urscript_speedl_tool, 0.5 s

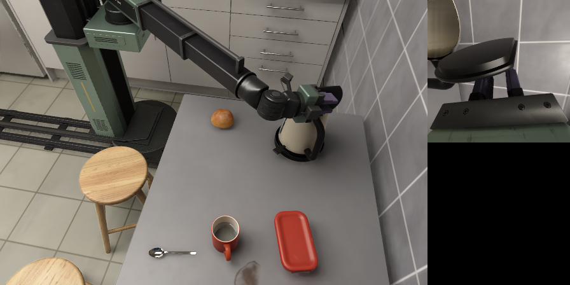R 321 603 619, 94 22 26, 19 -97 13, 23. Camera 896, -1 78 62, 100 1 0

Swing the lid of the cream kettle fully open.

speedl(in_tool([-0.001, 0.000, 0.001, 0.00, 0.00, 0.00]), a=5)
rq_move(103)
